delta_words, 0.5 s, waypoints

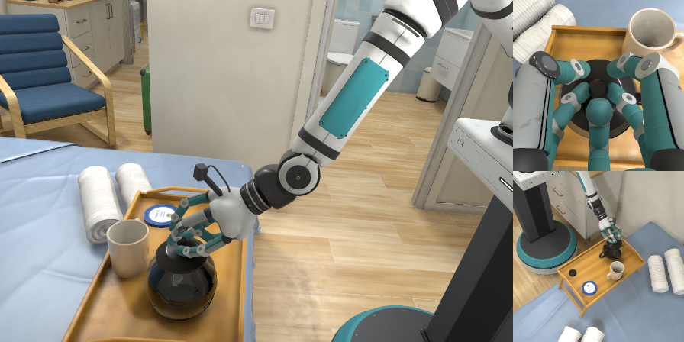R -86 471 541, -76 65 -4, 50 61 61, 27, tips 0 -28 147, 27 -9 146, 9 12 149, 13 -17 93, -15 -5 149. Camera 835, 5 50 87, 99 -10 0

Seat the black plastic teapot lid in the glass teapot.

R right 0 open 13t500484500i509497500m503505500r500500500l494498500
